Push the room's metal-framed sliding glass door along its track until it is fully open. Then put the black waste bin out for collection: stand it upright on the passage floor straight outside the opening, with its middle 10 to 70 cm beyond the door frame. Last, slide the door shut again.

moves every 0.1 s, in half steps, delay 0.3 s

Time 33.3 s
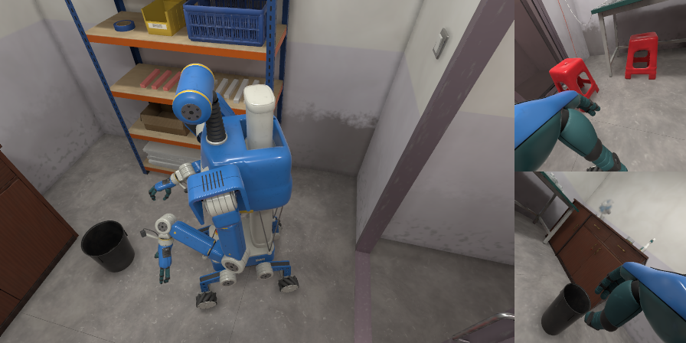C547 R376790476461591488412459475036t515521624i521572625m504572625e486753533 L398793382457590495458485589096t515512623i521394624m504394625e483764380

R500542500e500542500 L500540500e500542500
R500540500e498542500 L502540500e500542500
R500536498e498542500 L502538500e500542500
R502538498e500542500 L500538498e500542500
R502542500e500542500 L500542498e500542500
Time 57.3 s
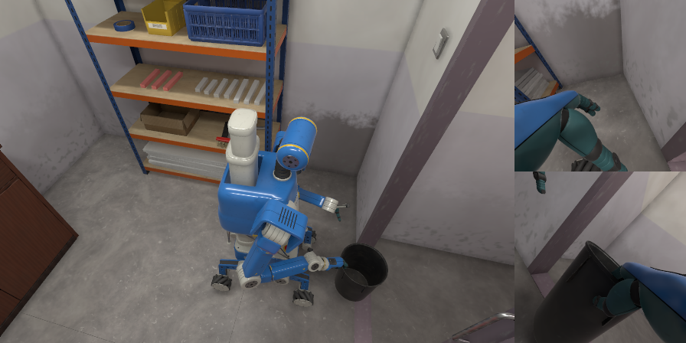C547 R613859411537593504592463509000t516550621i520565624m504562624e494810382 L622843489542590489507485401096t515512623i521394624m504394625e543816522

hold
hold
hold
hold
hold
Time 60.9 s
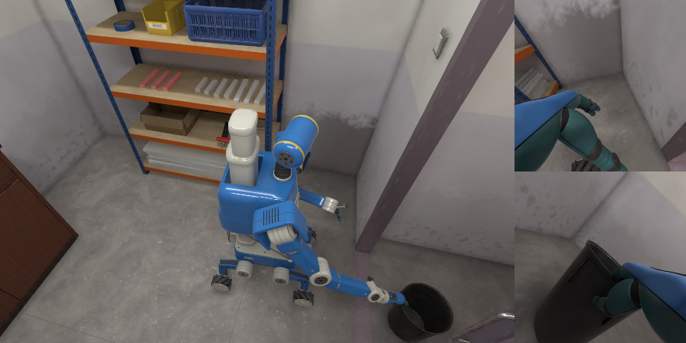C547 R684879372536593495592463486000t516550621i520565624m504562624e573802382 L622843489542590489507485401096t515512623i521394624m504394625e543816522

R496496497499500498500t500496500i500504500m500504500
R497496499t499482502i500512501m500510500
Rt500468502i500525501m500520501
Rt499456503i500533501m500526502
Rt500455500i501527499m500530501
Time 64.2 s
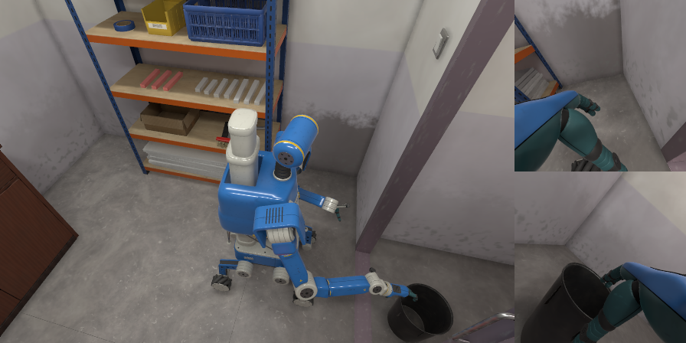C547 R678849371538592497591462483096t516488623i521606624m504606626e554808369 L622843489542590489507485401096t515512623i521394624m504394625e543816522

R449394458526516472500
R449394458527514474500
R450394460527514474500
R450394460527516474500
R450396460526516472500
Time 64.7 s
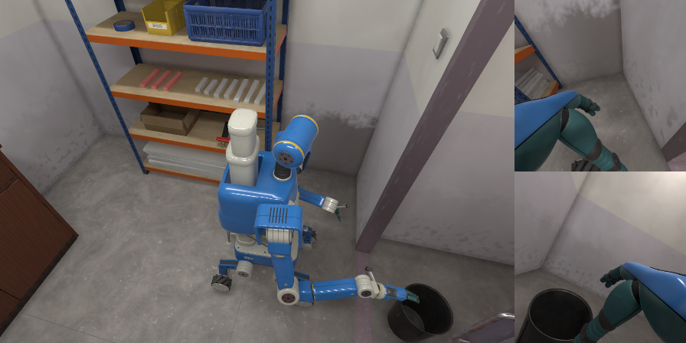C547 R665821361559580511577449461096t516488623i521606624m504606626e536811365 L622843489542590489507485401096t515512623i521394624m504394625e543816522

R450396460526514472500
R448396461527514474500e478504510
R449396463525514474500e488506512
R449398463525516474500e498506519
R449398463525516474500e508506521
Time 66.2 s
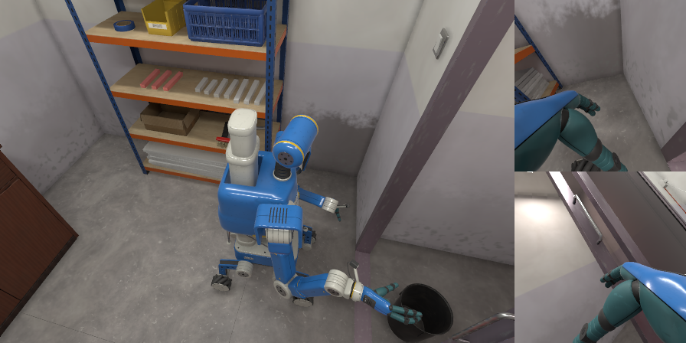C547 R626736329599507511513468406096t516488623i521606624m504606626e540813372 L622843489542590489507485401096t515512623i521394624m504394625e543816522

R482410453519510480500
R492412451518510482500
R500414449516510483500
R502416450515510484500
R501432462512508488500
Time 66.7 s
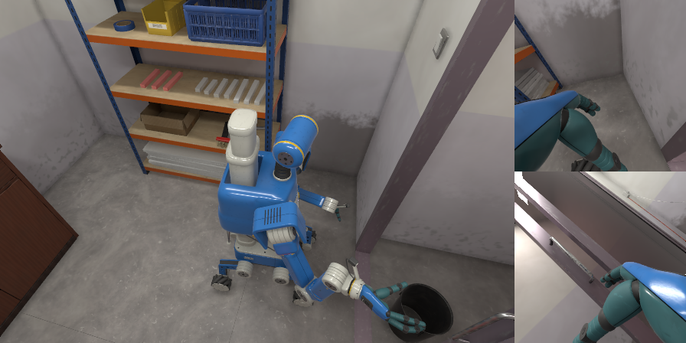C547 R616710317599485499497487401096t516488623i521606624m504606626e562802363 L622843489542590489507485401096t515512623i521394624m504394625e543816522

R498466483
hold
R498498501
hold
hold
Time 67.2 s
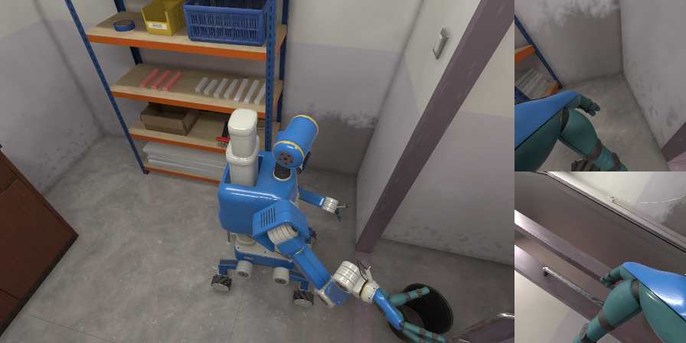C547 R616692306596474489489500401096t516488623i521606624m504606626e577786355 L622843489542590489507485401096t515512623i521394624m504394625e543816522

hold
R500498504
R499498507
hold
R499496503
hold
R503494501
R518490500
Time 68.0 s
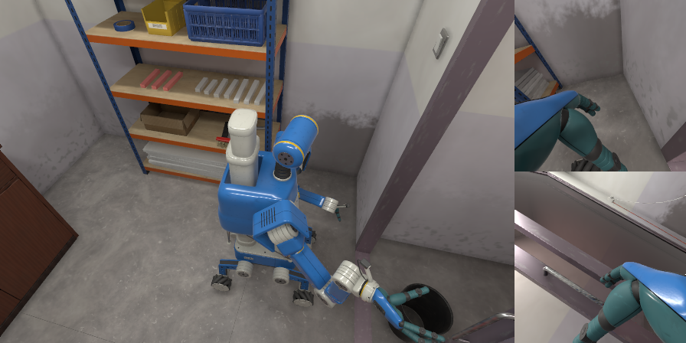C547 R616693307596474489489500401096t516488623i521606624m504606626e577787355 L622843489542590489507485401096t515512623i521394624m504394625e543816522

R537484498e512488501
R547482497e517484503
R550482498e520484506
R549484501e522484509
R544484508e521486512
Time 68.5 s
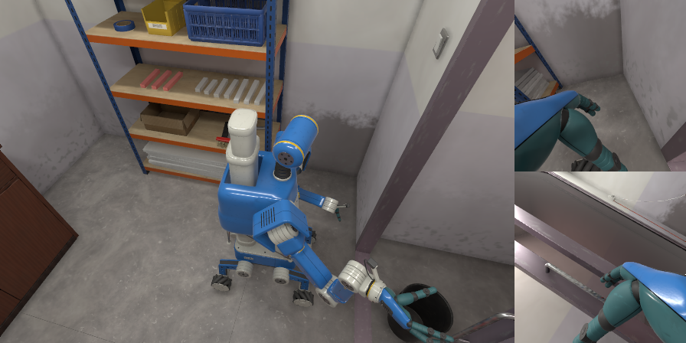C547 R622691306596474489489500401096t516488623i521606624m504606626e579785355 L622842489542590489507485401096t515512623i521394624m504394625e543816522

R535488526500498500500e519492515
R526492545500496500500e517500521
R522494563500494500500i500495502e516504528
R525494584500490500500i499488505m500497500e517506534
R529492606498488501500i497481508m500491502e518508542
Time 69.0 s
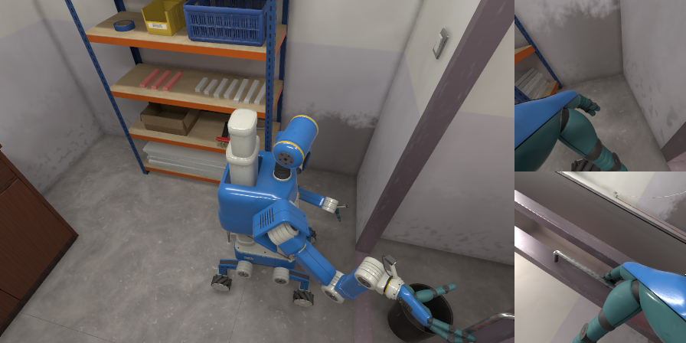C547 R633688308596474489489500401096t516488623i522616620m504609625e585782359 L622842489542590489507485401096t515512623i521394624m504394625e543816522

R532492620498486501500i496476510m499487503e519508549
R534492630498486501500i496473511m499485504e520508555
R535492632500484500500i496470511m499484503e518506551
R535492632500482500500i497469510m500485503e508504525
R537494631498482501500i497470509m500488502e505502515
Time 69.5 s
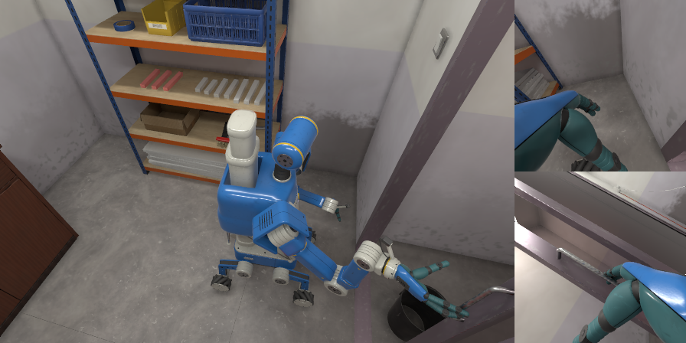C547 R637688326596474494494500400096t516488623i523620618m504614623e588783366 L622842489542590490507485401096t515512623i521394624m504394625e543816522

R536496629496482502500i498473507e504498505
R535496627498482501500i499475506m501496501e509494514
R537494627498482501500m501499500e513488514
R538494628496482502500m501501500e515484513
R536496629496480502500m501502499e518484518
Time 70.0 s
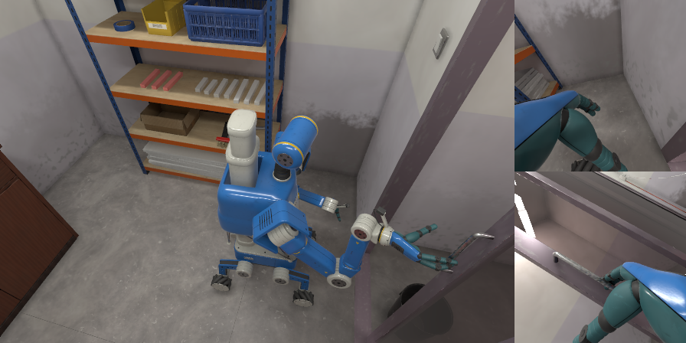C547 R643688355596473503504501400096t516488623i520605624m503599627e591784373 L622842489542590489507485401096t515512623i521394624m504394625e543816522

R537496631496480502500m500505499e520478513
R537496631496480502500i500480504m500506499e522474514
R537496631496480502500e524466508
R537496631496480502500i500481504e524468517
R536496629495480503500e524460513
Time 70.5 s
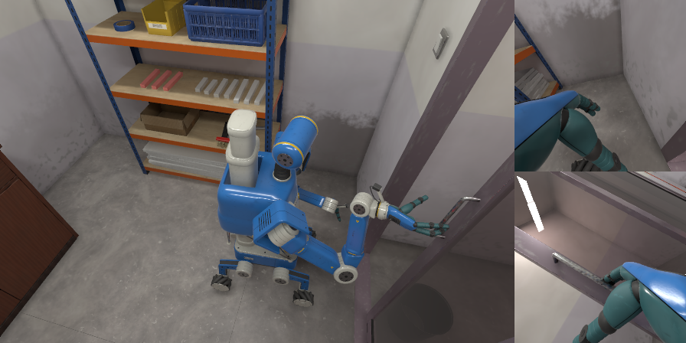C547 R649688384595473512513502401096t516488623i520604625m504602626e595779377 L622842489542590489507485401096t515512623i521394624m504394625e543816522

R534496626495480503500i500486503e524462517
R531496620496480502500i500487503e525458515
R529496619496482502500i500490502e524462526
R528498618496482500500i500491502e518472542
R528498618496482500500i500492502e514482556
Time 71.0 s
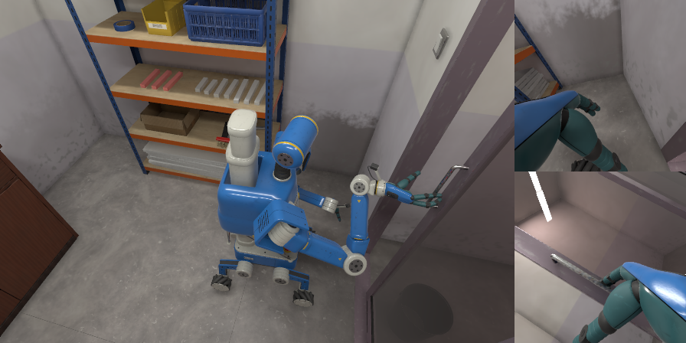C547 R656688412594473523524501403096t516488623i521598626m504606625e601770381 L622842489542590489507485401096t515512623i521394624m504394625e543816522

R530498621496482502500i500492502e513482558
R530498621496482502500e511478559
R530498621496482502500i500488503e507480556
R530498617496482500500e505480556
R527498607496482500500i499486504e503480547
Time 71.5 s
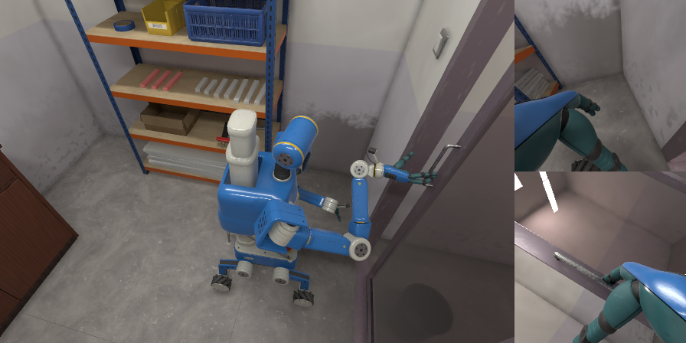C547 R662687438591473532533501406096t516488623i521607624m504606625e606763392 L622842489542590489507485401096t515512623i521394624m504394625e543816522

R522498587e507470528
R517498567e509464514
R514498553e507470510
R511498546498494501500i500494501e506470513
R509498547i500496501e506466513
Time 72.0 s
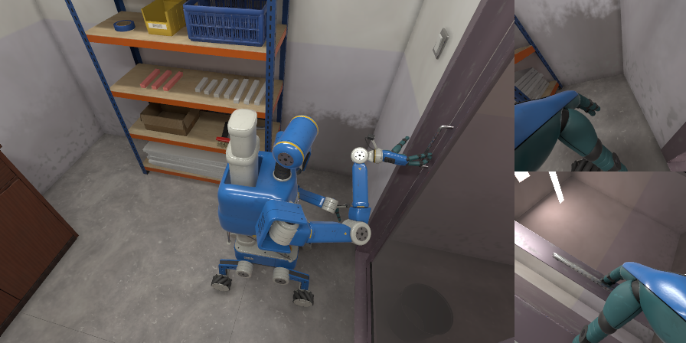C547 R667688461588474539541501409096t516488623i521601626m504606625e608756405 L622842489542590489507485401096t515512623i521394624m504394625e543816522

R512498552i500495501e504468513
R514498556i500495501e503468516
R514498557e504460518
R515498559e504456513
R515498555e502460514
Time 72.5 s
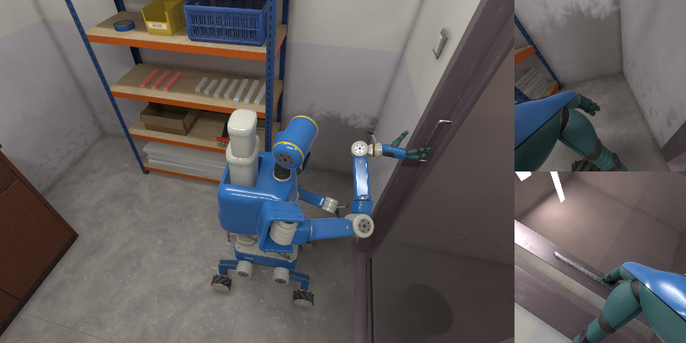C547 R669687469588473539540501408096t516488623i521606624m504606625e609748408 L622842489542590489507485401096t515512623i521394624m504394625e543816522

R511498541e501476506
Ri499488503e500490504
R509500529i499486504
Ri499485504
R508500525i499484504
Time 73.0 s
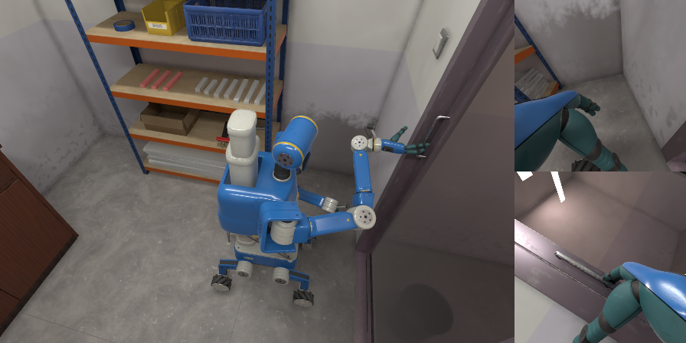C547 R671687476589473538539501408096t516488623i522610622m504606625e610739411 L622842489542590489507485401096t515512623i521394624m504394625e543816522

R502500513
R493500499i499483505
R480502487i499485504
R464506480499494498500e503518461
R446510475500496496500i499494501e502520463
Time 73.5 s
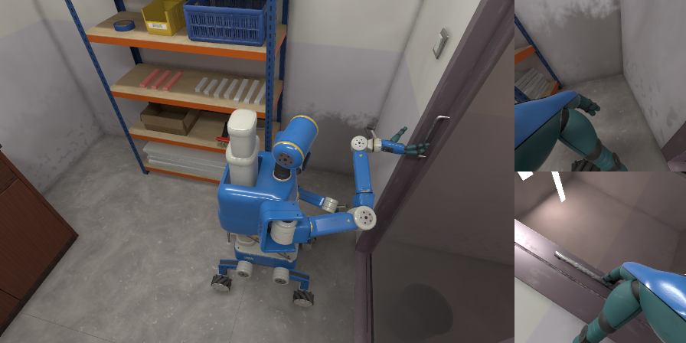C547 R670688475588474538540501408096t515488623i521606624m504606625e610740411 L622842489542590489507485401096t515512623i521394624m504394625e543816522

R437516470502498495500i500500499e500526467
R435526462504500494500i500511497e497532466
R433536459504502494500i501514497e494540465
R435546453502504495500i501513497e485568474
R439554447502508495500e472600484
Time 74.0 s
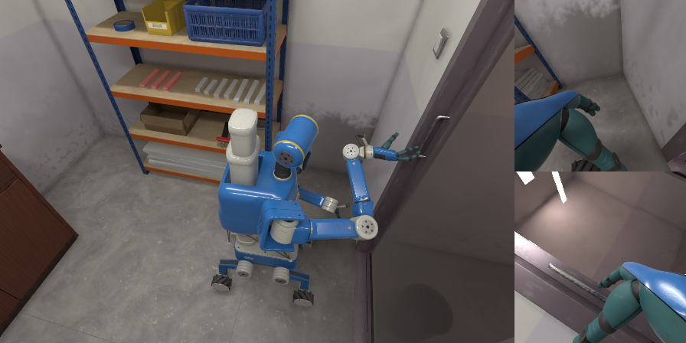C547 R659691468586471541543500410096t516488623i520592628m504606625e611745402 L622843490542590489507485401096t515512623i521394624m504394625e543816522

R441562442502510495500e459616489
R442564439505510496500e447622488
R444564438505510496500e437618484
R444566438504510494500e439598470
R444566438502510495500e433588462
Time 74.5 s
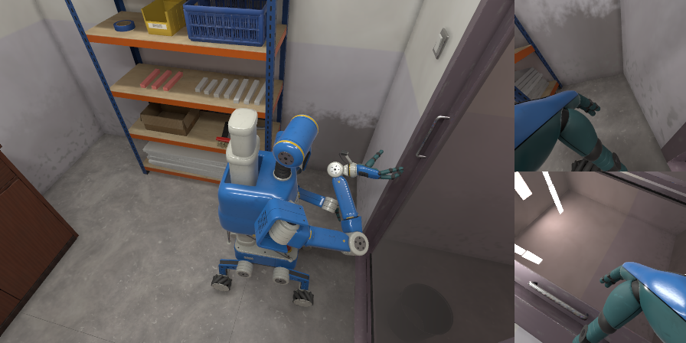C547 R642705455587466536538499407096t516488623i521604625m504606625e605765396 L622843489542590489507485401096t515512623i521394624m504394625e543816522

R446560444502510495500e427582464
R465536464e448554479
R487512486
hold
hold
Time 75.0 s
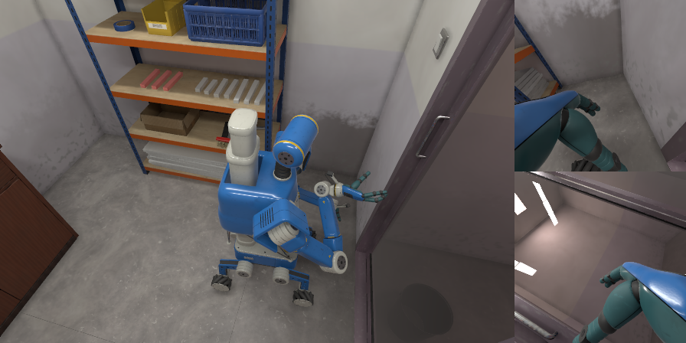C547 R628722440588462528530500405096t516488623i521604625m504606625e588791388 L622843489542590489507485401096t515512623i521394624m504394625e543816522

hold
hold
R498498496
hold
hold
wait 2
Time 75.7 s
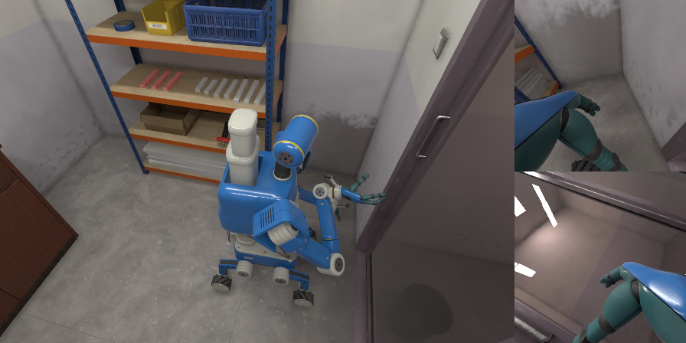C547 R628723439588461528530500405096t516488623i521604625m504606625e585794387 L622843489542590489507485401096t515512623i521394624m504394625e543816522

hold
hold
hold
hold
hold
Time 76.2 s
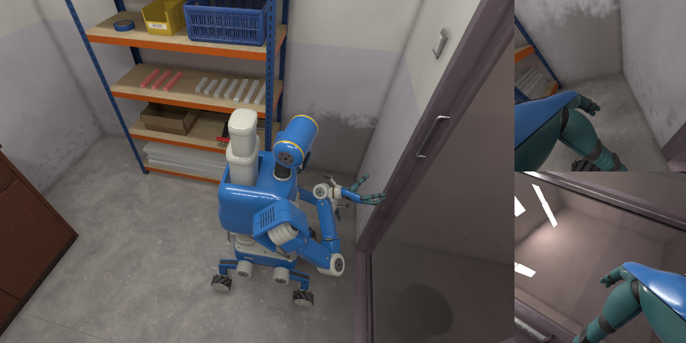C547 R628723439588461528530500405096t516488623i521604625m504606625e585794387 L622843489542590489507485401096t515512623i521394624m504394625e543816522

hold
hold
hold
hold
hold
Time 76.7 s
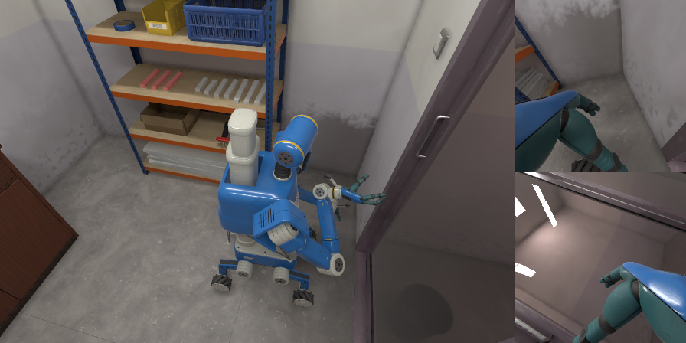C547 R628723439588461528530500405096t516488623i521604625m504606625e585794387 L622843489542590489507485401096t515512623i521394624m504394625e543816522

done
